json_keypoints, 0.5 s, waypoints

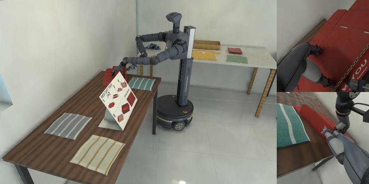R 517 45 809, 16 19 -97, 94 26 20, 31, tips 56 104 74, 27 143 97, 4 156 99, -17 146 96, -40 123 85. L 711 46 795, 3 -2 -100, -85 53 -3, 96, tips 14 10 124, 21 -106 124, 4 -105 125, -13 -107 121, -28 -104 102. Base. Camera 919 1997 1703, -19 -85 -50, -97 22 -1
{"right": {"points": [498.3, 22.1, 925.0, 493.0, 38.2, 803.5, 541.1, 51.5, 813.9], "thumb": [55.6, 103.6, 74.4], "index": [26.7, 143.4, 96.5], "middle": [3.7, 155.6, 99.0], "ring": [-16.8, 146.0, 96.3], "little": [-39.9, 123.5, 84.9]}, "left": {"points": [708.4, 48.3, 915.2, 662.3, 77.2, 793.6, 760.6, 15.7, 797.0], "thumb": [14.5, 10.0, 123.6], "index": [21.3, -105.7, 124.0], "middle": [3.7, -104.5, 125.1], "ring": [-12.5, -106.7, 121.2], "little": [-28.1, -104.2, 102.3]}, "base": [0.0, 0.0, 0.000]}

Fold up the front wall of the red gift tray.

{"right": {"points": [500.7, 21.6, 924.2, 496.0, 37.6, 802.7, 543.4, 50.6, 813.0], "thumb": [56.2, 103.3, 74.9], "index": [26.7, 143.5, 96.5], "middle": [3.9, 153.6, 102.0], "ring": [-18.9, 148.7, 92.4], "little": [-40.2, 123.0, 85.8]}, "left": {"points": [708.4, 49.4, 906.5, 661.0, 78.7, 785.4, 759.4, 17.2, 787.6], "thumb": [16.5, 9.1, 123.5], "index": [21.4, -106.7, 124.0], "middle": [4.8, -101.1, 126.7], "ring": [-12.4, -105.9, 121.9], "little": [-28.5, -104.2, 102.0]}, "base": [0.1, 0.0, 0.000]}
